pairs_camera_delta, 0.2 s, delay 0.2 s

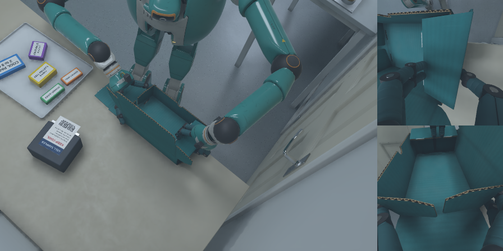R -170 -66 1210, 56 78 30, -65 63 -43, 126, tips 0 -92 134, 12 91 136, -12 85 140. L 1 56 1134, -44 18 88, 66 72 18, 54, tips 0 39 145, 12 -31 147, -12 -34 147. Base. Camera 1963, 17 -42 -89

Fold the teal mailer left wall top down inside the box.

R: position x=+1 y=+1 z=+0 rotation rx=+0.2 ry=+0.1 rz=+0.3 thumb thumb_x=+0 thumb_y=+0 thumb_z=+0 index index_x=+0 index_y=+1 index_z=-1 middle middle_x=+0 middle_y=+1 middle_z=-1 | L: position x=+7 y=+7 z=-2 rotation rx=+2.8 ry=-2.6 rz=+1.8 grip=-15 thumb thumb_x=+0 thumb_y=-24 thumb_z=-6 index index_x=+0 index_y=+16 index_z=-4 middle middle_x=+0 middle_y=+19 middle_z=-5
